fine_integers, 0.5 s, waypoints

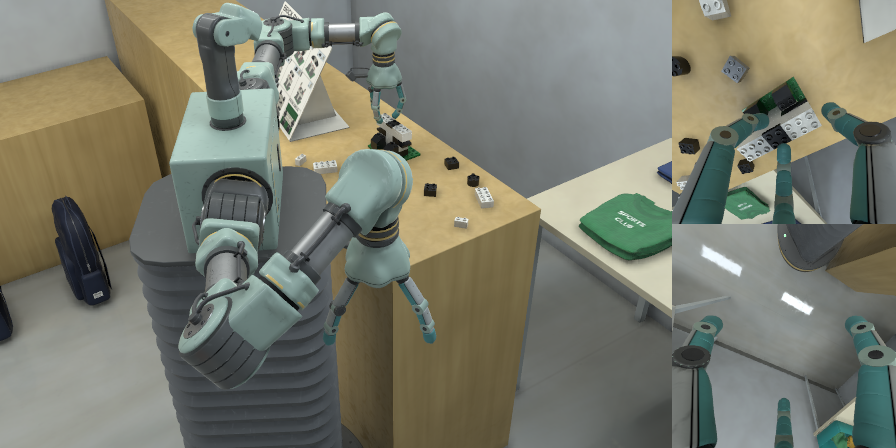R 278 -441 1291, 0 0 -100, 89 46 0, 142, tips 0 -82 147, 71 41 147, -71 41 147. L 356 598 1068, 1 0 -100, -46 89 0, 58, tips 0 56 150, 24 -14 151, -23 -13 150. Base. Camera 240 -1233 2048, -2 80 -59, 100 -2 -5
27756,-44084,129144,-16270,-26869,-52,14210,0,-8185,14667,7073,4082,14673,-7071,4081,14674,35615,59842,106845,-7496,30444,-48,5840,0,5640,14977,2450,-1422,15094,-2329,-1340,15025,0,0,0

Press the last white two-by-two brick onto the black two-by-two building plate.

27772,-44076,129144,-16267,-26865,-48,14210,0,-8180,14669,7068,4079,14675,-7068,4079,14675,35607,59843,106845,-7497,30442,-45,3019,0,4540,14677,1050,-622,14694,-1012,-550,14619,-9,6,1
